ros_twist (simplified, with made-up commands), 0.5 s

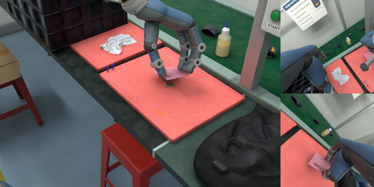R 783 -344 843, -10 -35 -93, 97 -22 -2, 47, tips 26 37 197, 37 110 199, 7 111 200, -22 106 194. L 753 -8 1007, 0 0 -100, -100 0 0, 154, tips 26 17 196, 37 -167 199, 7 -168 200, -22 -169 194. Camera 240 -905 1373, 46 62 -63, 80 -61 -2

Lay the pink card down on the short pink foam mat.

right_twist: {linear: {x: 0.077, y: 0.138, z: -0.045}, angular: {x: 0.52, y: -0.10, z: 0.38}}
right_gripper: {position: 0.032}
right_thumb: {thumb_x: 0.000, thumb_y: 0.000, thumb_z: 0.000}
right_index: {index_x: 0.000, index_y: 0.000, index_z: 0.000}
right_middle: {middle_x: 0.000, middle_y: 0.000, middle_z: 0.000}
right_ring: {ring_x: 0.000, ring_y: 0.000, ring_z: 0.000}
left_twist: {linear: {x: 0.000, y: -0.001, z: 0.000}, angular: {x: 0.00, y: 0.00, z: 0.00}}
left_gripper: {position: 0.154}
left_thumb: {thumb_x: 0.000, thumb_y: 0.000, thumb_z: 0.000}
left_index: {index_x: 0.000, index_y: 0.000, index_z: 0.000}
left_middle: {middle_x: 0.000, middle_y: 0.000, middle_z: 0.000}
left_ring: {ring_x: 0.000, ring_y: 0.000, ring_z: 0.000}
